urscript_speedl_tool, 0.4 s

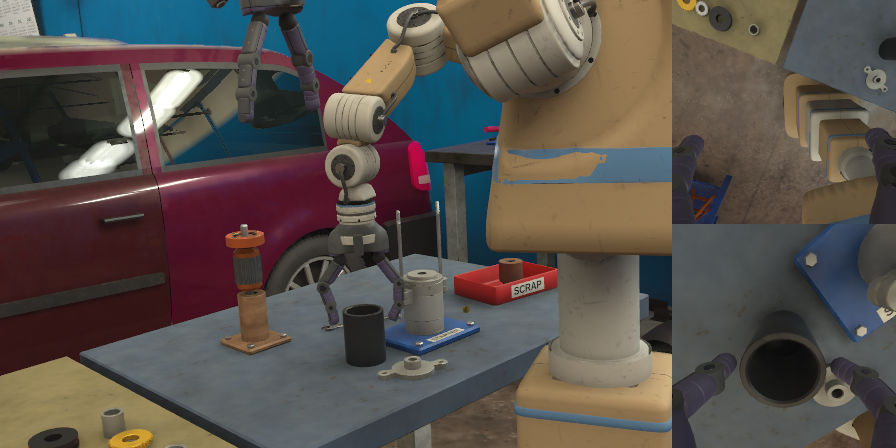R 14 393 1252, 0 100 -1, 100 0 -2, 76, tips 0 -47 146, 0 46 147. L -64 44 926, 0 100 0, 43 0 90, 126, tips 0 75 146, 0 -74 147. Base. Camera 470, -1 19 98, 100 7 0

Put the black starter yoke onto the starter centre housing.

speedl(in_tool([0.000, 0.000, 0.000, 0.00, 0.00, 0.00]), a=5) # right
rq_move(129) # right
set_thumb([0.000, 0.020, 0.000]) # right
set_index([0.000, -0.021, 0.000]) # right
speedl(in_tool([0.000, 0.000, 0.000, 0.00, 0.00, 0.00]), a=5) # left
rq_move(0) # left
set_thumb([0.000, 0.000, 0.000]) # left
set_index([0.000, 0.000, 0.000]) # left
set_base([0.000, 0.000, 0.000])
